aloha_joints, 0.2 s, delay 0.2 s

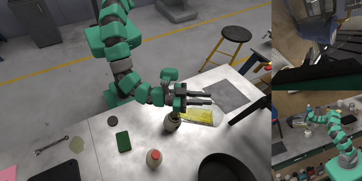R joints -21 20 29 18 85 26 -146, 778 133 294, 58 78 22, -80 60 0, 22. Torso joints 438. Camera 915 -201 724, -54 21 -82, 41 91 -3
[-0.365, 0.356, 0.511, 0.313, 1.485, 0.460, -2.548, 0.20, 0.438]

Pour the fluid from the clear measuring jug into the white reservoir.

[-0.372, 0.358, 0.534, 0.317, 1.504, 0.478, -2.587, 0.00, 0.438]
